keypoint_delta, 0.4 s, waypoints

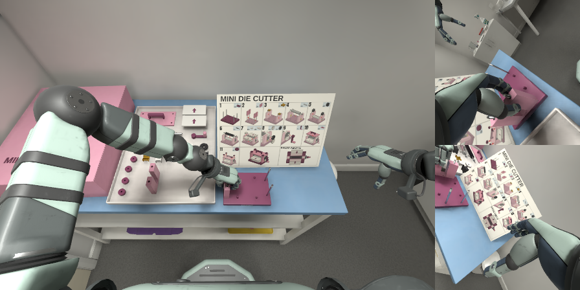R 408 500 265, 1 100 2, -35 -1 94, 81, tips 13 -10 103, 18 89 104, 4 90 105, -10 90 102. L 32 647 285, 0 100 8, -100 0 4, 23, tips 13 -22 105, 20 -57 105, 6 -57 105, -8 -36 47. Base. Head 0 55. Camera 741, 0 82 58, 100 0 0

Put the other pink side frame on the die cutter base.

R500500500t500500500i500499500m500501499r500500500 L500477500504500500495500500t500500500i500501500m499500500r500502507 B500500500
